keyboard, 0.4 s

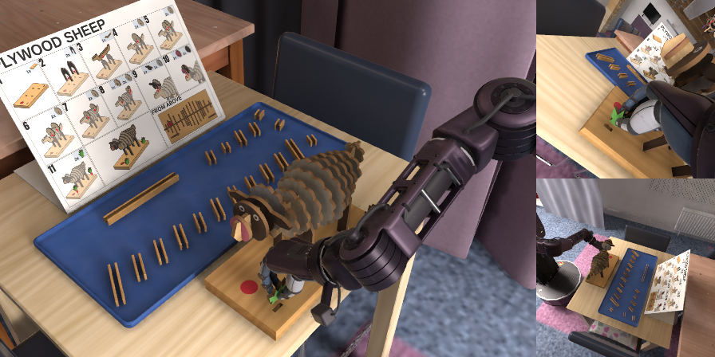R 15 645 504, -15 98 13, -78 -20 59, 2, tips 13 33 104, 17 48 104, 3 47 101, -8 34 55, -18 33 50. Base. Camera 712, 0 65 76, 100 0 0

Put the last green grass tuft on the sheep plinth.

> d3 f1 s2 q2 j3 x2
